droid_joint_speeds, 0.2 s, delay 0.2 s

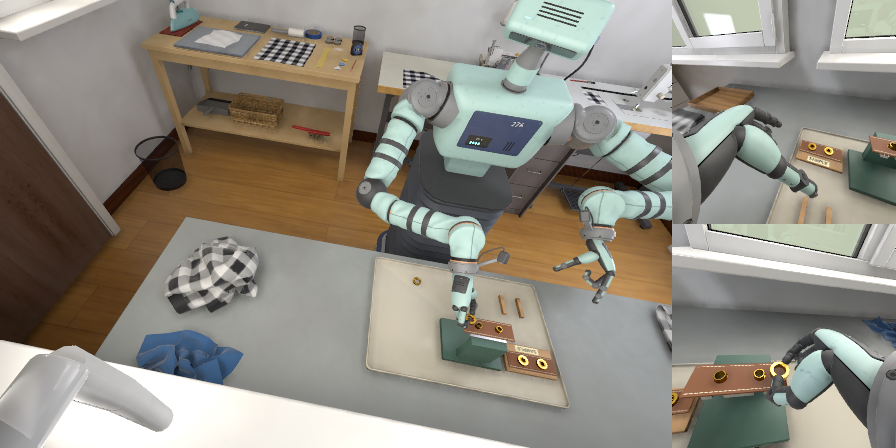R joints 51 29 -40 99 40 -89 125, 601 -55 896, 29 50 -81, 87 -49 0, 11, tips 14 22 91, 15 54 92, 5 38 52. L joints 56 71 -54 138 55 -98 167, 487 190 961, 43 -47 -77, -74 -68 0, 61, tips 13 11 103, 13 -89 104, 5 -36 62. Torso joints 226. Base. Camera 947 -377 1558, -65 -4 -76, -16 98 9

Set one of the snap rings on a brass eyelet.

[0.07, -0.17, -0.06, -0.17, -0.10, 0.01, 0.03, 1.00, 0.000, 0.000, 0.000, 0.000, 0.000, 0.000, 0.000, 0.000, 0.000, 0.01, -0.01, 0.00, 0.00, 0.01, -0.01, 0.01, 0.24, 0.000, 0.000, 0.000, 0.000, 0.000, 0.000, 0.000, 0.000, 0.000, 0.000, 0.000, 0.000, 0.00]
